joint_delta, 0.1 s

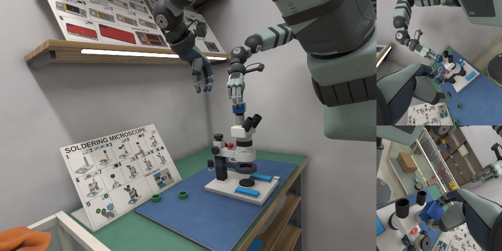R joints 139 28 53 107 19 -48 -90, 406 -23 342, 1 0 -100, -27 96 0, 37, tips 12 14 104, 20 63 106, 5 64 105, -9 34 51. L joints 170 45 25 110 23 -61 -89, 396 200 414, 0 -1 -100, -8 100 -1, 30, tips 12 -18 105, 20 -60 105, 5 -61 105, -9 -34 55. Torso joints 783. Base. Camera 41 677 420, 65 -74 -18, -76 -65 -11

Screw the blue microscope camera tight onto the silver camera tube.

R537547519607551695729485t501517497i499490499m500490498r500500500 L500500500500500500500501t500500500i500500500m500500500r500500500 B500500500
